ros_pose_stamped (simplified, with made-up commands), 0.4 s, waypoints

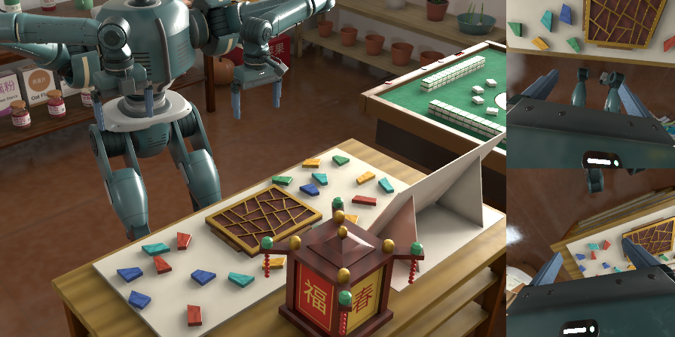R 363 -206 312, 0 0 -100, 0 100 0, 110. L 393 140 257, 0 0 -100, 0 -100 0, 110. Base. Camera 1632 -649 991, -72 45 -53, 54 84 -1
right_pose: {position: {x: 0.3626, y: -0.2063, z: 0.3124}, orientation: {x: 0.000, y: 1.000, z: 0.000, w: 0.001}}
right_gripper: {position: 0.1100}
left_pose: {position: {x: 0.3934, y: 0.1398, z: 0.2568}, orientation: {x: 1.000, y: 0.000, z: 0.001, w: 0.000}}
left_gripper: {position: 0.1100}
base: {forward: 0.0000, left: 0.0000, turn_left: 0.000}

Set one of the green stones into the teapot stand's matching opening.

right_pose: {position: {x: 0.3625, y: -0.2061, z: 0.3122}, orientation: {x: -0.001, y: 1.000, z: 0.000, w: 0.001}}
left_pose: {position: {x: 0.3935, y: 0.1400, z: 0.2568}, orientation: {x: 1.000, y: 0.000, z: 0.001, w: 0.000}}
base: {forward: 0.0868, left: -0.0397, turn_left: 0.003}
